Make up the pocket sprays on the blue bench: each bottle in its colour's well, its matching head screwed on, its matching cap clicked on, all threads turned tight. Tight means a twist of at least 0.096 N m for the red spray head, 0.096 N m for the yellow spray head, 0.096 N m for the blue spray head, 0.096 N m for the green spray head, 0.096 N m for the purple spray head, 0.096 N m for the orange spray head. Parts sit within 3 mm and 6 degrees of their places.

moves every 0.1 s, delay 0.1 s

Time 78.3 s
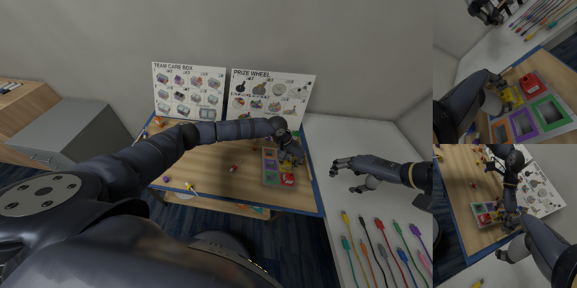C552 R601611301499600500454500589047t514516624i524578625m506578625r490540566l479539560e635560203 L577640332502600499401502516031t516476624i524430626m506430625r490457556l478458551e474591329 E523553

R500509552500518499500 L499488501t500503500i500496500m500496500
R500510555500519500500 L497477501500499500500
R500510557501520500500 L485473502500497500500t500503500i500499500m500499500r500501502l500501502
R500510557501520499500 L470475505500496500500t499502500r500503504l500501503e470490513
R500510557501520499500 L455481508500496500500r500502506l501503504e456492513
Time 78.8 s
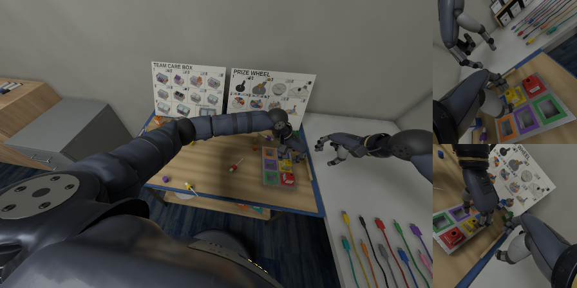C552 R601616329498600499486500599048t514515624i524578625m506578625r490540566l479539560e634567228 L573630333502600499401502514038t516479624i524426626m506426626r490458557l478459552e471588332 E523553

R499510558501520499500 L445486509499495501500r500501504l501501505
R499511557500521499500 L441489509499494501500
R500510557500521499500 L442489508500494501500r500500502l500500503
R501510555501520499500 L442489508500494501500r500500502
R501510552501518499500 L441489509499494501500r500500502l500500502
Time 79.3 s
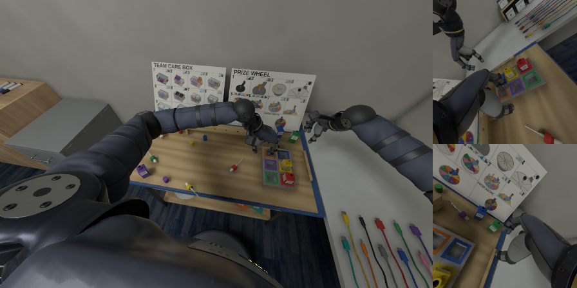C552 R601622359499600499523501597048t514515624i524578625m506578625r490540566l479539560e623574256 L544623337501600500400501504039t515480624i524426626m506426626r490460563l478461558e444586335 E523553

R500511542501515499500e468500540 L441489509499494501500r500500502
R500512530501511499500 L441489509500495501500r500500502
R501513516501506499500 L441489509500495500500
R501512504 L442489508499494501500
R501508499 L442489509500494501500e449475476
